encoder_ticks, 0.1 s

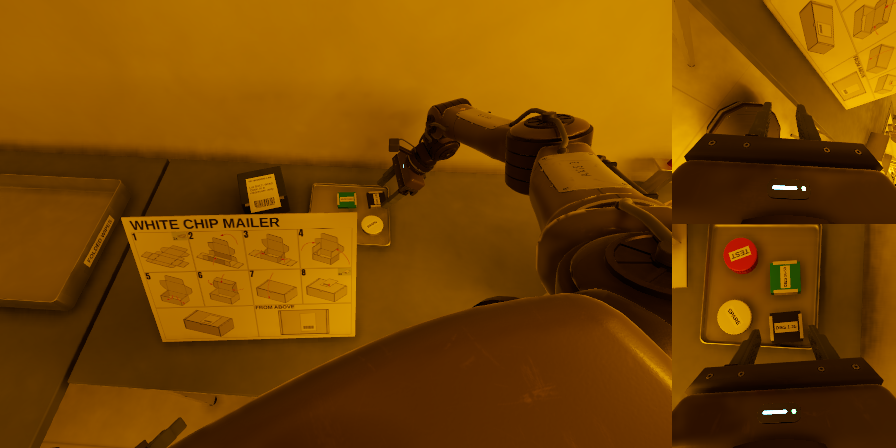R joints 59 46 -88 34 -52 36 -164, 553 -419 43, 22 48 -85, 91 -41 0, 68. L joints 43 88 -118 127 14 -7 -83, 259 208 88, 42 -52 -74, 0 -82 57, 35. Torso joints 850. Base. Camera 117 -34 748, 48 -26 -83, -47 -88 0
2715,2573,1047,2429,1455,2458,177,68,2533,3049,703,3492,2205,1972,1108,35,850,0,0,2048

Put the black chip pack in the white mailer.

2712,2534,995,2388,1505,2495,210,68,2532,3048,701,3492,2207,1972,1106,35,850,0,0,2048
